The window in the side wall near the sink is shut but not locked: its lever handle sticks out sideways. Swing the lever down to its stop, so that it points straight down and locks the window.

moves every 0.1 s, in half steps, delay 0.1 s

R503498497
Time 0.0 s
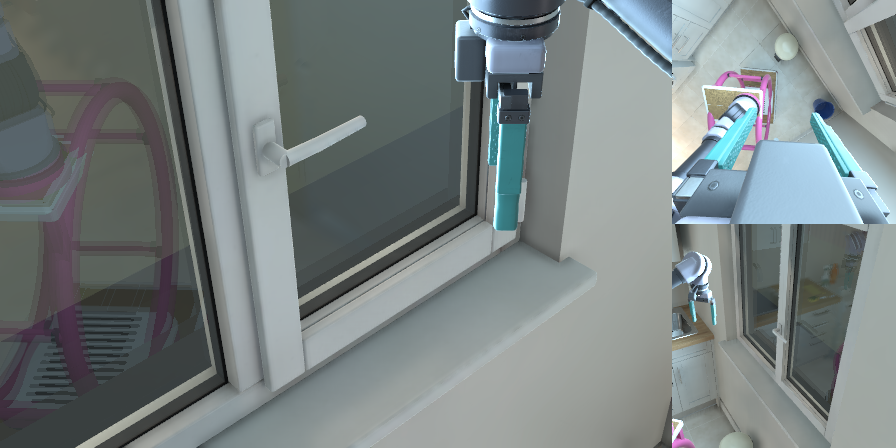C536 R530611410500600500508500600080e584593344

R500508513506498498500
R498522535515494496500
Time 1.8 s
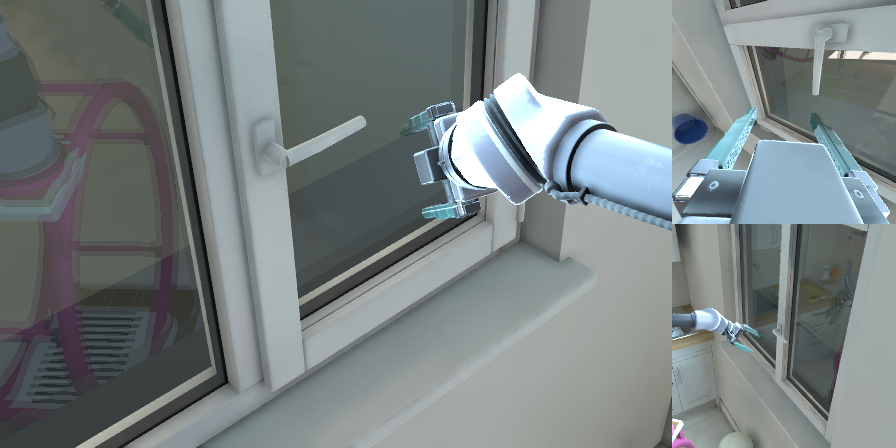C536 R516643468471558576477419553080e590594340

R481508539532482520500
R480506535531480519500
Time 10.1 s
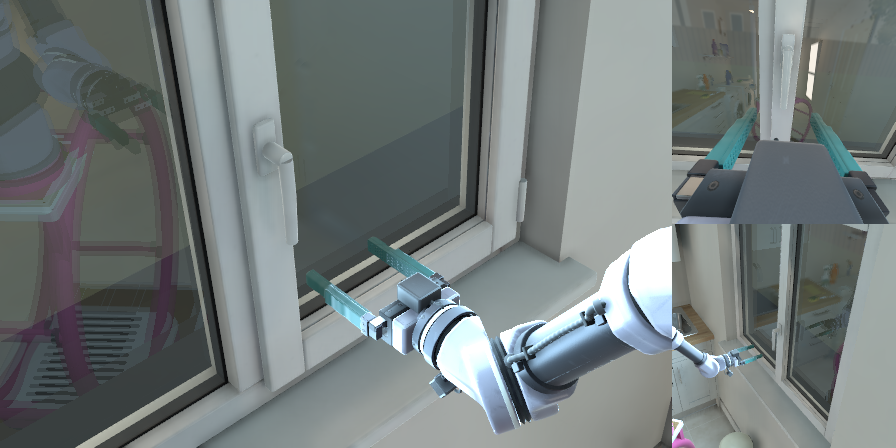C536 R494668461436500577577502564080e573594361

hold
hold
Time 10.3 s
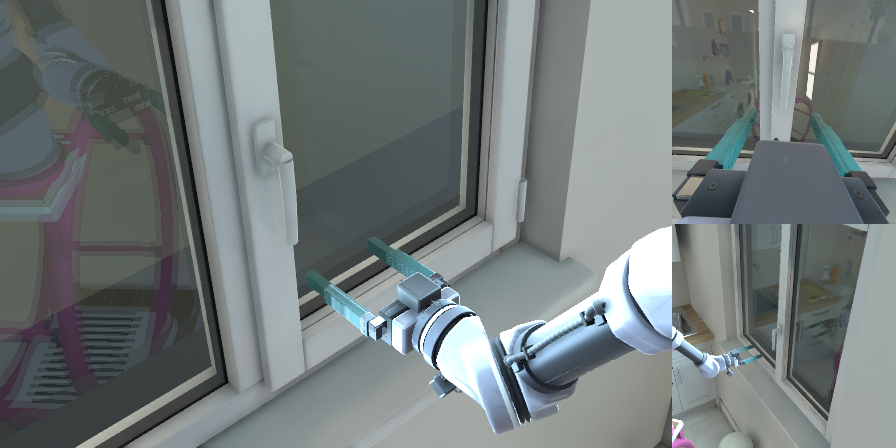C536 R494668461436500577577502564080e573594361

hold
hold
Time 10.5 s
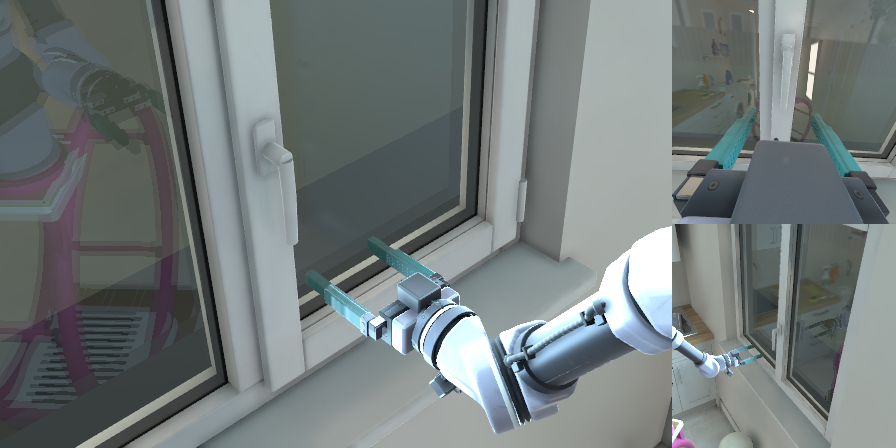C536 R494668461436500577577502564080e573594362

done
